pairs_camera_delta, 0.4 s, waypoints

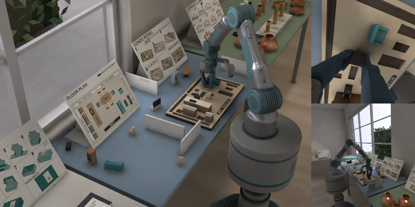R 316 -103 2575, 3 86 50, 87 23 -44, 26. Base. Camera 1463, -1 -81 -58

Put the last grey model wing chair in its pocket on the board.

position x=+0 y=+2 z=+4 rotation rx=+3.3 ry=-0.4 rz=+0.7 grip=-6 | base forward=+0 left=+0 turn_left=+0.0
